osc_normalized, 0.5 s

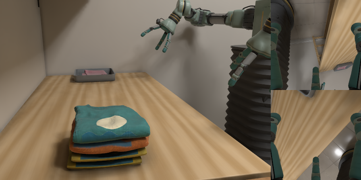R 511 -353 200, 62 0 -79, -79 0 -62, 142, tips 0 -82 147, 71 41 147, -71 41 147. L 390 281 135, 21 -33 -92, 87 50 1, 142, tips 0 82 147, 71 -41 147, -71 -41 147. Base. Camera 861 963 289, -18 -95 -24, -98 18 0

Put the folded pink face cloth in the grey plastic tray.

[0.001, 0.000, -0.001, 0.000, 0.000, 0.000, -1.00, 0.000, 0.000, 0.000, 0.000, 0.000, 0.000, 0.000, 0.000, 0.000, 0.002, 0.000, -0.001, 0.000, 0.002, 0.000, -1.00, 0.000, 0.000, 0.000, 0.000, 0.000, 0.000, 0.000, 0.000, 0.000, 0.006, 0.000, 0.000]
